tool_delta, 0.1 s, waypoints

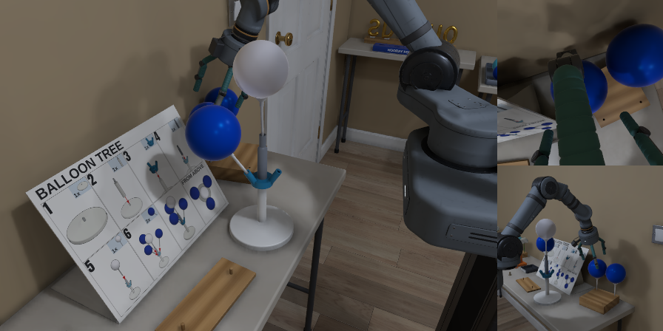R -94 429 996, -39 91 9, 5 -7 100, 127. Base. Camera 1440, 0 53 85, 100 1 0

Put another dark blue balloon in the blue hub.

R501501549500500499500 B500500500
